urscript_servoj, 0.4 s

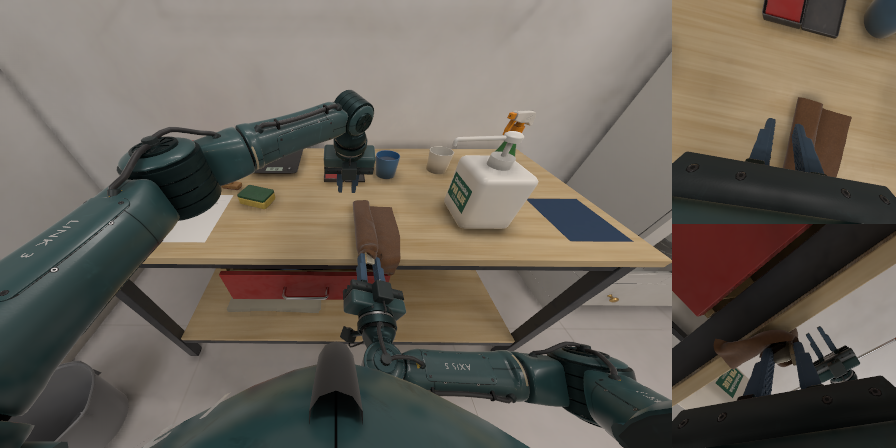R joints 32 31 -87 121 -56 -88 -70, 431 -74 765, 100 -1 0, 1 93 36, 27. L joints 92 -1 -86 53 75 -84 -126, 614 -29 846, 31 1 -95, -1 -100 -1, 24. Torso joints 233. Base. Head 0 42. Camera 113 0 1168, 74 0 -67, 0 -100 0
servoj([0.5641, 0.5406, -1.5139, 2.1052, -0.9759, -1.5379, -1.2190]) # right
rq_move(193) # right
servoj([1.6083, -0.0248, -1.5041, 0.9221, 1.3027, -1.4668, -2.2067]) # left
rq_move(200) # left
set_torso([0.233])
set_base([0.000, 0.000, 0.0000])
set_head([0.0003, 0.7342])

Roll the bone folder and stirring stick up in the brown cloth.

servoj([0.5306, 0.5612, -1.4769, 2.1219, -0.9967, -1.4962, -0.9414]) # right
rq_move(207) # right
set_base([0.000, 0.000, 0.0001])
set_head([-0.0026, 0.7342])
